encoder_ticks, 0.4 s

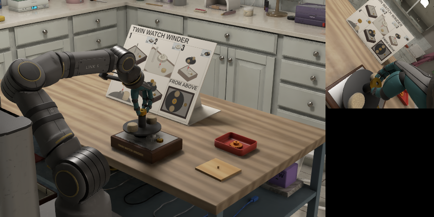R joints 78 -48 83 107 58 48 -17, 470 211 126, 0 0 -100, 99 11 0, 22, tips 11 22 104, 20 57 105, 5 57 105. Torso joints 474. Base. Camera -614 -857 732, 69 62 -37, 67 -74 0
2936,1506,2987,3270,2702,2592,1858,22,11,22,104,20,57,105,5,57,105,474,0,0,2048

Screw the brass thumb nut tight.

2945,1396,2954,3242,2687,2655,2044,7,17,50,93,18,42,100,5,42,99,475,0,0,2048
